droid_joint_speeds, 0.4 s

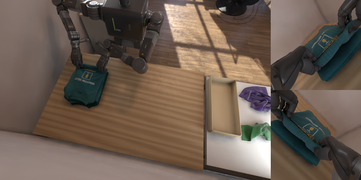R joints 104 106 -131 142 -143 42 -136, 292 -328 93, 7 2 -100, 98 21 7, 2, tips 21 62 116, 23 81 129, 3 77 127, -12 76 122, -27 78 109. L joints 71 -3 -102 115 19 -101 100, 316 -141 94, 20 -6 -98, -94 27 -21, 3, tips 15 -31 125, 21 -51 126, 3 -49 126, -13 -48 122, -28 -48 109. Torso joints 312. Base. Camera 840 287 1070, -39 -11 -92, -24 97 -1

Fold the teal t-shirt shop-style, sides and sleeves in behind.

[-0.08, -0.02, 0.06, 0.01, -0.06, -0.02, 0.06, 0.13, -0.013, -0.208, 0.041, -0.004, 0.063, -0.009, 0.001, 0.041, 0.000, 0.001, 0.035, 0.000, 0.000, 0.035, -0.002, -0.14, 0.02, 0.08, 0.04, -0.11, -0.08, -0.12, 0.38, -0.013, 0.171, 0.047, 0.007, -0.142, 0.029, -0.003, -0.127, 0.020, -0.004, -0.102, 0.002, 0.001, -0.091, 0.004, 0.000, 0.000, 0.000, 0.000]
